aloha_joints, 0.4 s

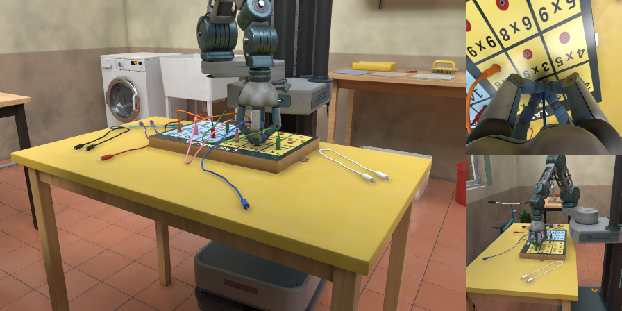R joints 51 -100 28 122 1 30 33, 384 120 52, 1 0 -100, 96 28 1, 5, tips 0 -10 152, 9 0 152, 0 14 153, -15 0 155. Torso joints 574. Base. Camera 1364 547 349, -85 -44 -31, -46 89 -1
[0.884, -1.741, 0.485, 2.124, 0.011, 0.526, 0.572, 0.03, 0.000, -0.010, 0.152, 0.009, 0.000, 0.152, 0.000, 0.014, 0.153, -0.015, 0.000, 0.155, 0.574, 0.000, 0.000, 0.000]

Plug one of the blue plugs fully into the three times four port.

[0.882, -1.735, 0.494, 2.127, 0.000, 0.521, 0.570, 0.00, 0.000, 0.005, 0.141, -0.018, 0.000, 0.131, 0.000, -0.019, 0.130, 0.020, 0.000, 0.128, 0.573, 0.000, 0.000, 0.000]
